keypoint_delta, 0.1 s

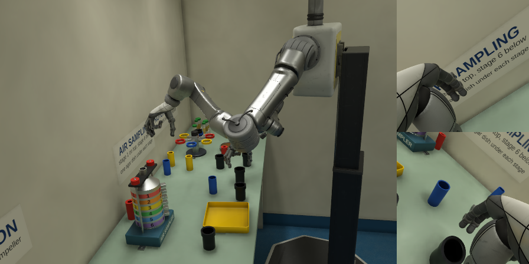R 140 675 1417, 0 100 0, -100 0 6, 72, tips 11 7 134, 25 95 136, 7 95 136, -10 43 71. L -189 468 1337, 0 100 0, 98 0 -21, 72, tips 11 -7 134, 26 -95 135, 7 -95 135, -11 -43 71. Base. Camera 1589, -3 33 94, 100 8 0

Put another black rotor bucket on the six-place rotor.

R500511500496500500505500499t500503500i500498500m500497500r500500500 L500500500504500499496500500t500500500i500500500m500500500r500499500 B500500500
